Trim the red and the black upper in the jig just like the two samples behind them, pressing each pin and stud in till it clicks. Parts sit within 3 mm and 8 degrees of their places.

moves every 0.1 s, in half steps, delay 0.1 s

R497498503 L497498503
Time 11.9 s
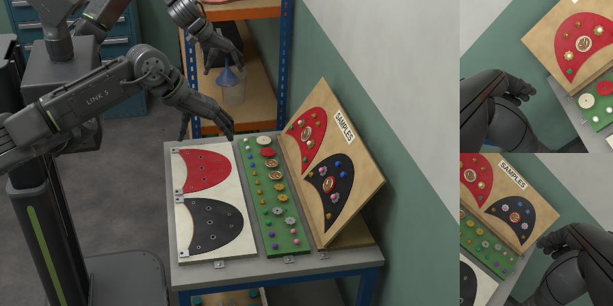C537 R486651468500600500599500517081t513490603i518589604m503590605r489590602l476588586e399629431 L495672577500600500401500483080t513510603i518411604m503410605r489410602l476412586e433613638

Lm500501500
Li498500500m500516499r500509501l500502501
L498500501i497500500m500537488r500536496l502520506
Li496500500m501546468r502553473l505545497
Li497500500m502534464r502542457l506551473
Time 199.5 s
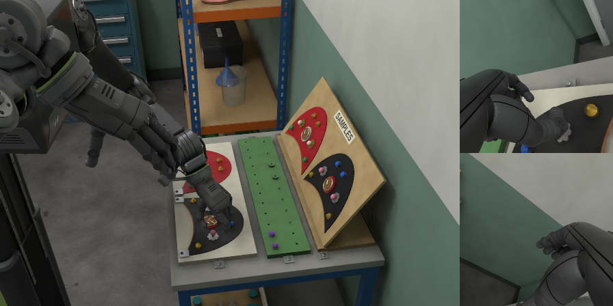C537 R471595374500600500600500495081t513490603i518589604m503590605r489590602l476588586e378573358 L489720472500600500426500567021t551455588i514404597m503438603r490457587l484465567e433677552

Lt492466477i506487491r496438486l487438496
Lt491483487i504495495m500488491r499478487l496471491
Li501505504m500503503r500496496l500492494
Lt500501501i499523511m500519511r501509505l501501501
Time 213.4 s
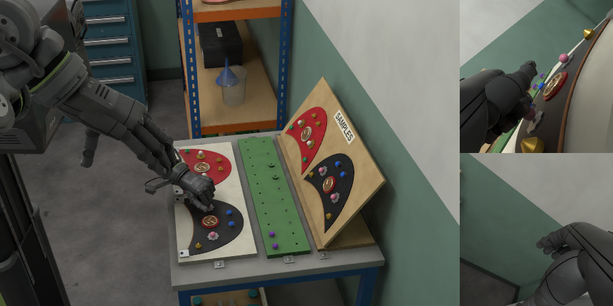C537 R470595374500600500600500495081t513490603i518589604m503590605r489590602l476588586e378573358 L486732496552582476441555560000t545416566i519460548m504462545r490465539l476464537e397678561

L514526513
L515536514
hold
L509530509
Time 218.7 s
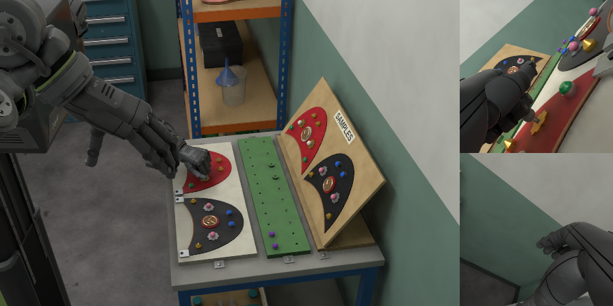C537 R471595374500600500600500495081t513490603i518589604m503590605r489590602l476588586e378573358 L483731527554582482436554555000t545416566i520461547m504462545r490465539l476464537e388669572

L497526505
L497530505i500498499m500498498r499498499l500499499
L496530503
hold
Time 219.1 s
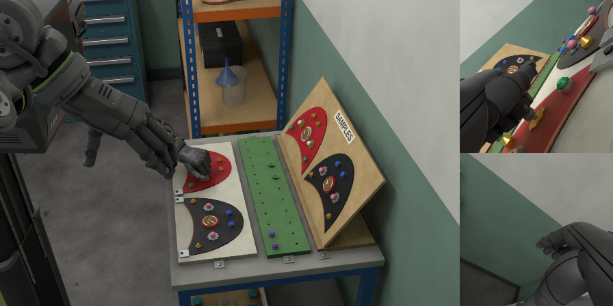C537 R470595374500600500600500495081t513490603i518589604m503590605r489590602l476588586e378573358 L483733527554582481436554555000t545416566i519461548m504462545r489465540l476464537e388670572

L500524504499500502500r500498499
hold
hold
hold
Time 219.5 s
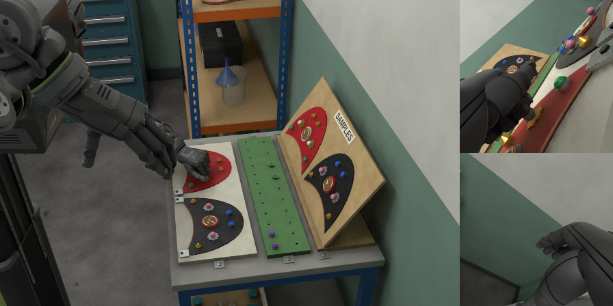C537 R470595374500600500600500495081t513490603i518589604m503590605r489590602l476588586e378573358 L483733527554582481436554555000t545416566i519461548m505462546r489465539l476464537e388670572

L501508503
L503492504
L516484512
L531478522
L545484535501498498500
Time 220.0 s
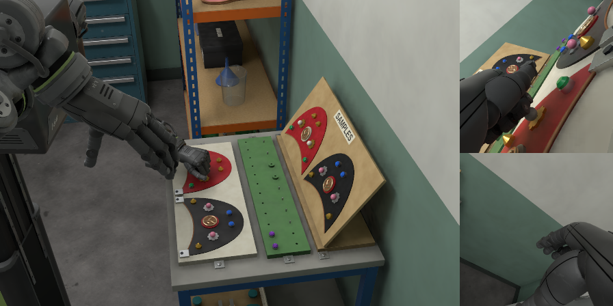C537 R471595374500600500600500495081t513490603i518589604m503590605r489590602l476588586e378573358 L484731528553583481436554555000t545416566i519461548m504462545r489465539l476464537e389668574

L553494542i500499499m500499499r500499501l500500501
L548508539500496500500
L537518529i500498498m500497499r500498499l500499499
L519524516
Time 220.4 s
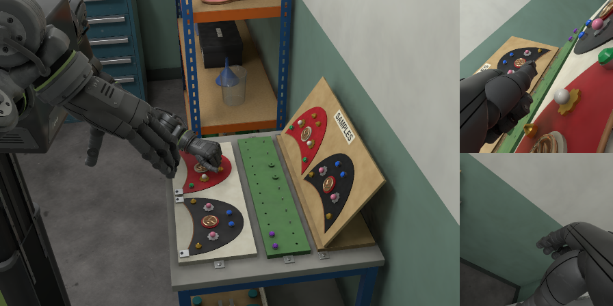C537 R471595374500600500600500495081t513490603i518589604m503590605r489590602l476588586e378573358 L493731535554583482435554554000t545416566i519461547m504463544r489465540l476465538e397668576

L507524508
L500520504l499499499
L498520504
L499526506i500499499m500499499r500499501l500500501
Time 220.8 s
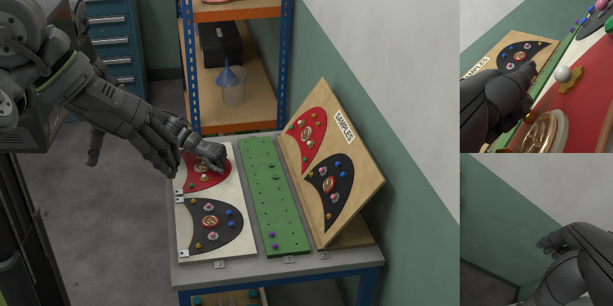C537 R470595374500600500600500495081t513490603i518589604m503590605r489590602l476588586e378573358 L494734536554582482435554553000t545416566i519461547m504462545r490465539l475464537e398670575

L499530506
Li500498499m500498499r500498499l500499499
Lm500497499
hold
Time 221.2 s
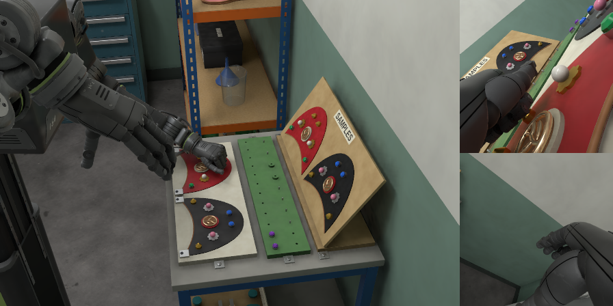C537 R470595374500600500600500495081t513490603i518589604m503590605r489590602l476588586e378573358 L494734536554582482435554553000t545416566i519461547m504462545r490464540l476464537e399670575

hold
L501510503
L502492505
L499478524500498500500
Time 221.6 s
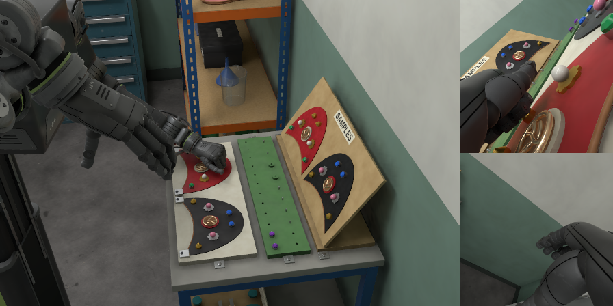C537 R471595374500600500600500495081t513490603i518589604m503590605r489590602l476588586e378573358 L494734536553583483434553554000t545416566i519461548m504462545r490465539l476464537e398669576

L496470545499496497500
L492484558499496497500
L489506555499496497500
L492520539
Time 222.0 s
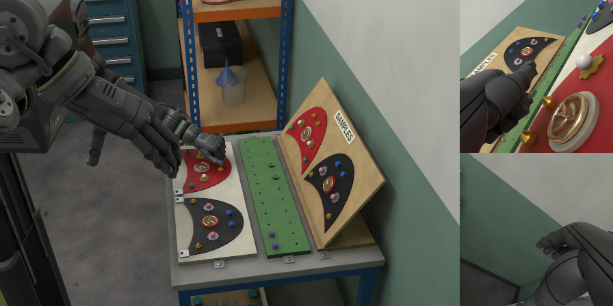C537 R471595375500600500600500495081t513490603i518589604m503590605r489590602l476588586e378573358 L494731544554583484434554552000t545416566i519461547m504462545r490465539l476464537e396666579

L497524521500498500500
L498522508
L500522504
L499526506i501499499m500499499r500499501l500500501
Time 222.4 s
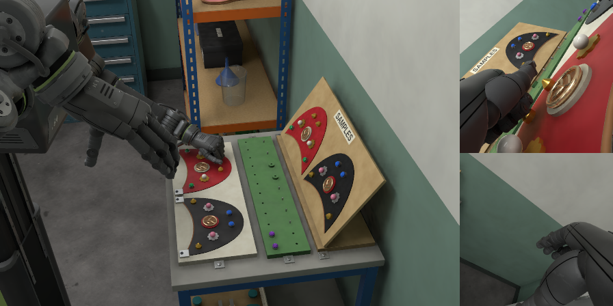C537 R470595374500600500600500495081t513490603i518589604m503590605r489590602l476588586e378573358 L493734546555582484434554552000t545416566i519461547m504462545r490465539l476464537e396667578

L499530506
Li500498499m500498498r500498499l500499499
hold
Li500498498
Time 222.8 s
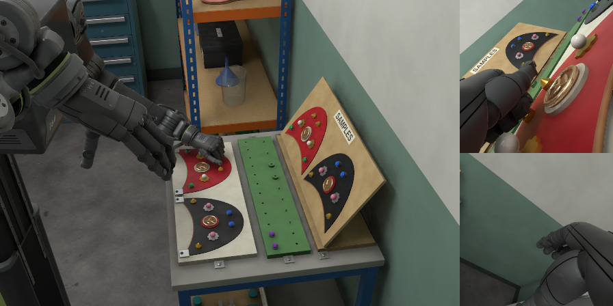C537 R470595374500600500600500495081t513490603i518589604m503590605r489590602l476588586e378573358 L493734546555582484434554552000t545416566i519460548m504462545r490464539l476464537e397667577

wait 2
L502510505
L500492504
L489480508
L475470515499498497500
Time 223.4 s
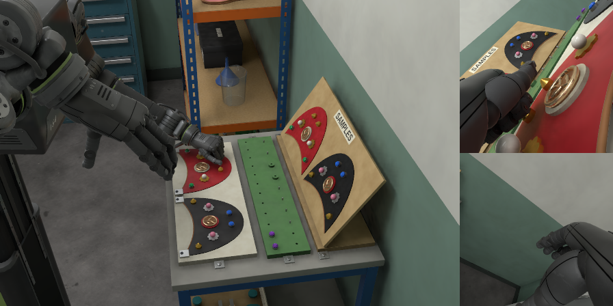C537 R471595374500600500600500495081t513490603i518589604m503590605r489590602l476588586e378573358 L493734547553583485433553552000t545416566i519460547m504462545r490465539l476464537e396666579

L452472521
L437482525498498499500i500499499m500499499r500499501l500500501
L437494525500498500500
L449502522500498500500i500498499m500497499r499498499l500499499
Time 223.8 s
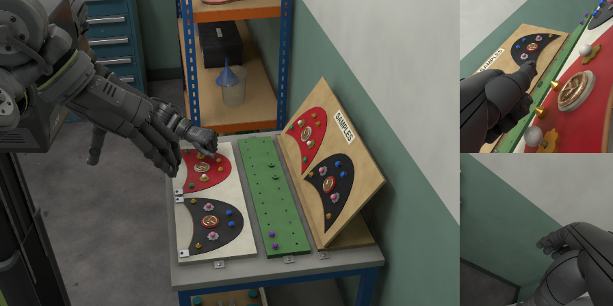C537 R471595374500600500600500495081t513490603i518589604m503590605r489590602l476588586e378573358 L485730551554583485432554551000t545416566i519461547m504463544r490465540l476465537e387662581

L469510514
L485514508l499499498
L496516505r500498499
L498514504
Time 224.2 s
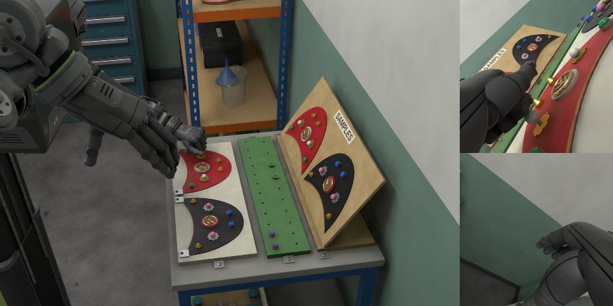C537 R471595374500600500600500495081t513490603i518589604m503590605r489590602l476588586e378573358 L480731553554583485432554550000t545416566i519461547m504462544r489465539l475464537e384662580

L498518504l500499499
L500524504i501499499m500498499r500499500l500499501
L501528507
L503530508i500498499r500498499l500499499
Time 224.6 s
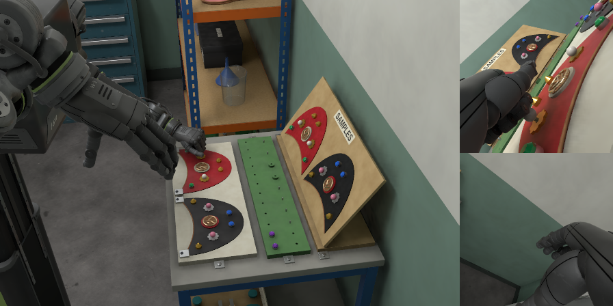C537 R470595374500600500600500495081t513490603i518589604m503590605r489590602l476588586e378573358 L479732553554583485432554550000t545416566i519461547m504462544r489465539l475464537e385663579

L503524508l500499498
L503524508
hold
hold
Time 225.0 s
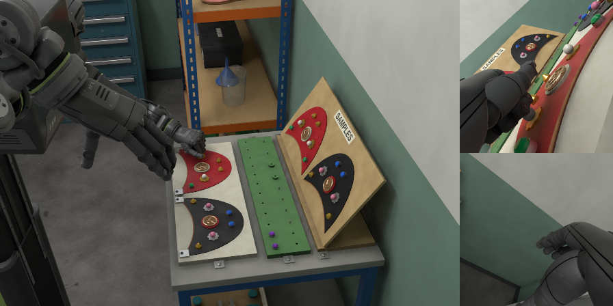C537 R470595373500600500600500495081t513490603i518589604m503590605r489590602l476588586e378573358 L479733553555582485433554550000t545416566i519460548m504462545r490465539l476464537e385663579

L505508504
L498494504
L480490514500498500500
L459488524
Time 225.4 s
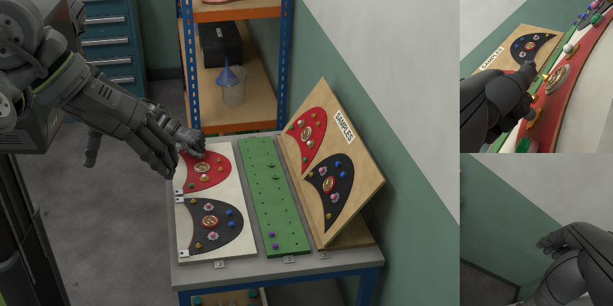C537 R471595374500600500600500495081t513490603i518589604m503590605r489590602l476588586e378573358 L478732554554583486432553550000t545416566i519460548m504462545r490465539l476464537e383662580

L446496529498496499500
L447504527
L463514517i501499499m500499499r500499501l500500501
L482518509
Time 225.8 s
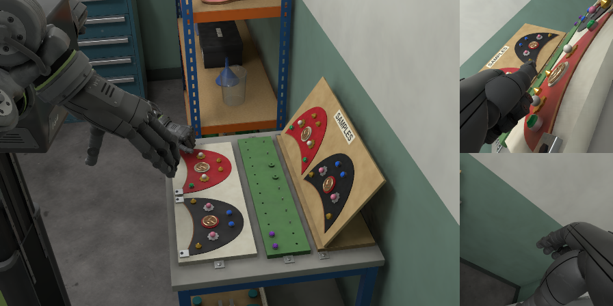C537 R470595374500600500600500495081t513490603i518589604m503590605r489590602l476588586e378573358 L470732558555583486431554549000t545416566i519461548m504462544r490465539l476464537e377659579

L496522505
L500522504i500498498m500497499r500498498l500499499
L500526504l500499498
L501530507
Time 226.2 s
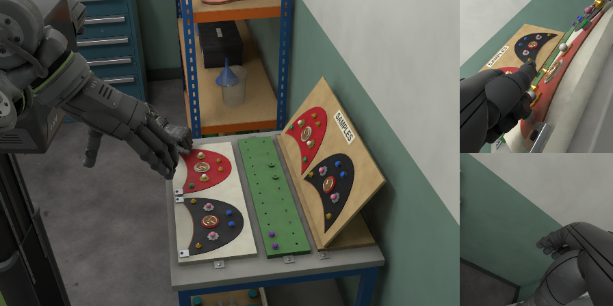C537 R470595374500600500600500495081t513490603i518589604m503590605r489590602l476588586e378573358 L469734558555582486432554549000t545416566i519460548m504462544r490465539l476464537e378660579

L503530508
hold
hold
hold
L503510504t501500500i500501499m499500500r500500501l500501501
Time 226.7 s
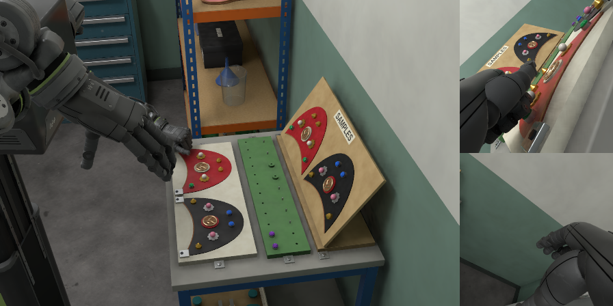C537 R470595373500600500600500495081t513490603i518589604m503590605r489590602l476588586e378573358 L469734558555583485431554549000t545416566i519460548m505462545r490465539l476464537e378660579

L502490501t504501501i499501515m500501518r500503518l501503514
L504464502t507502501i499486534m500488539r500492538l500494530
L505434503t507503501i500475537m500470544r499469545l497477536
L507410504501500498500i501470526r498467531
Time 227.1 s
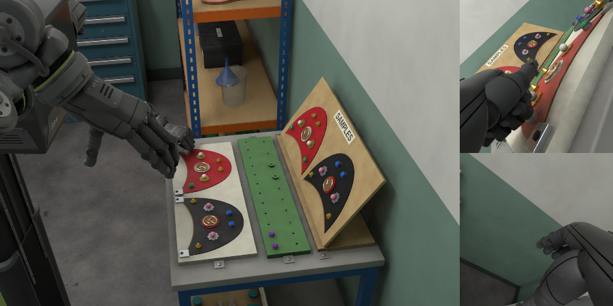C537 R471595375500600500600500495081t513490603i518589604m503590605r489590602l476588586e378573358 L469731559554583486431553549000t550418567i518458572m504460574r491465568l476465559e375656581

L505394507t503502500i501484508r499479512
L510390516i501492502m500489503r500491502l499493502
L516396530
L525424548i500498500
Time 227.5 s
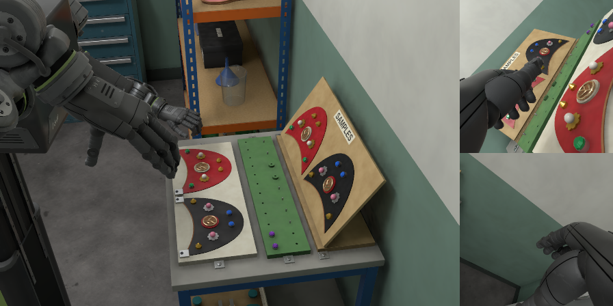C537 R471595374500600500600500494081t513490603i518589604m503590605r489590602l476588586e378573358 L470713561554583487431553549000t554420567i520434588m504432593r489436589l473443576e373644588

L532456558
L531482555
L525494545e518500509
L515498528501498498500e508504502
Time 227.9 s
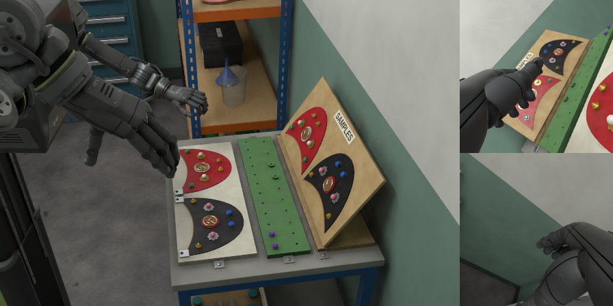C537 R471595375500600500600500495081t513490603i518589604m503590605r489590602l476588586e378573358 L475705570554583486431554549000t554420567i519433588m504429594r489434589l473442576e377639593

hold
hold
hold
hold
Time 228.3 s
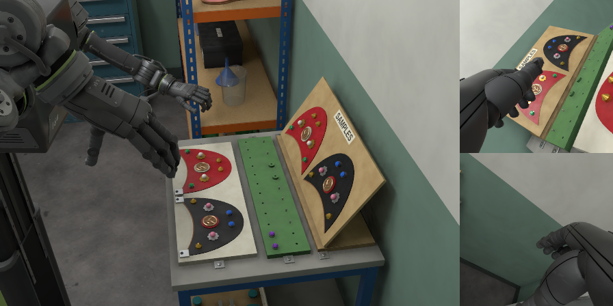C537 R471595374500600500600500495081t513490603i518589604m503590605r489590602l476588586e378573358 L477705572555582487431554548000t554420567i519433588m504429594r489434589l473442576e377639593

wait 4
L499500497
hold
hold
hold
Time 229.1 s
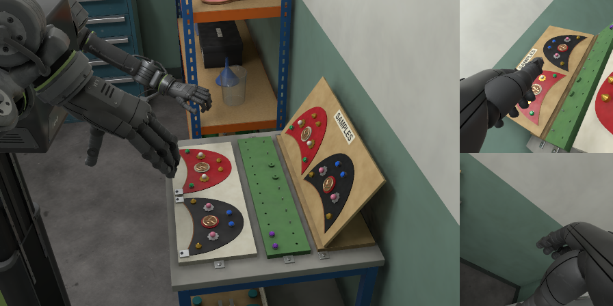C537 R471595374500600500600500495081t513490603i518589604m503590605r489590602l476588586e378573358 L477705572555582487431554548000t554420567i519433588m504429594r489434589l473442576e377640593

L501500494i500507497m500507497r500507497l501505497
L501500485500502500500i499511494m500512493r501511494l501509494
L503500475i499510494m500511493r501511493l501509494
L503500470500502500500i500509493m500510492r500510492l501508494
L504498464500502500500i500508492m500509491r500508492l501506493
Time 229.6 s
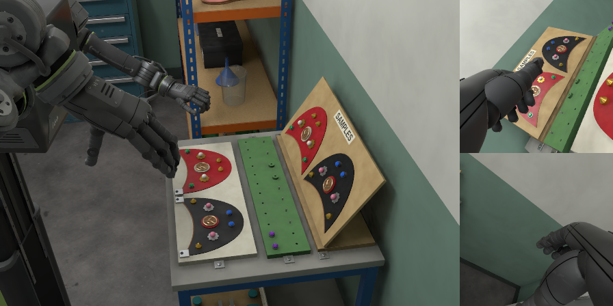C537 R471595374500600500600500495081t513490603i518589604m503590605r489590602l476588586e378573358 L477706569555583487431554549000t554420567i519444582m504441586r490446582l475452570e378640592

L504500460i500507492m500508491r500507491l500505493
L506500456500504500500i500505492m500507491r500506491l500504492
L507500454i500505491m500506490r500505491l500503492
L506498452i500505491m500506490r500505490l500503492
